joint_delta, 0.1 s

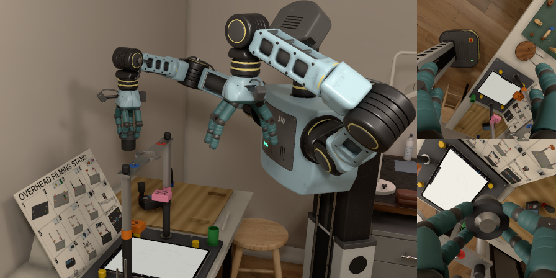R joints 109 59 -91 98 -79 103 -58, 472 -289 381, 1 -1 -100, 14 -99 1, 32, tips 20 -22 129, 19 26 131, -19 27 131, -19 -25 130. L joints 153 61 -108 116 -45 110 59, 312 234 512, 0 0 -100, 100 0 0, 112, tips 19 66 131, 19 -66 131, -19 -66 131, -19 66 131. Torso joints 744. Base. Camera 683 1182 820, -29 -91 -29, -96 29 4

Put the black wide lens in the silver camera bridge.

R538420519505558523598485t498538476i500444450m500442450r500555452 L501500500499501501500500 B500500500
